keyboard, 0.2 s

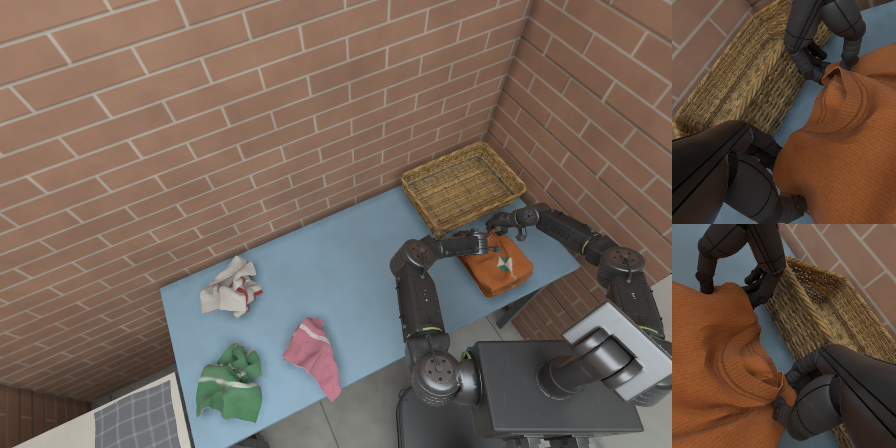R 498 1269 713, 8 99 -6, -79 11 60, 2, tips 14 39 98, 17 53 103, 3 55 104, -10 57 102, -23 59 92. L 374 1269 654, 0 99 -10, -2 -10 -99, 28, tips 13 -19 104, 17 -60 105, 3 -60 105, -10 -60 102, -23 -62 92. Base. Camera 1328, -6 85 52, 100 7 0

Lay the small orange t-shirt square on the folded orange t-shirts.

R> thumb -2 -8 5 index 0 3 2 ring 0 -4 0 little 0 -4 0 L> x1
